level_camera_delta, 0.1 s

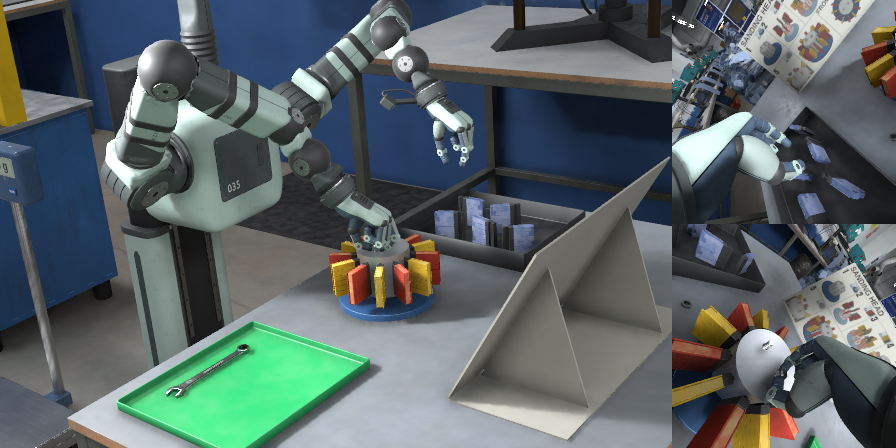R 6 682 1565, 1 100 0, 97 -1 -26, 3, tips 15 28 90, 15 49 91, 6 37 53, -8 35 47. L 170 604 1797, 1 100 0, -77 0 64, 14, tips 13 -21 104, 13 -57 105, 5 -37 63, -8 -28 56. Base. Camera 784, -3 37 93, 100 9 0

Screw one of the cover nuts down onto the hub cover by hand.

R499501500501553500497t500504498i501494497m500500500r499501499 L500500500500500500499t500500500i500500500m499500500r500500500
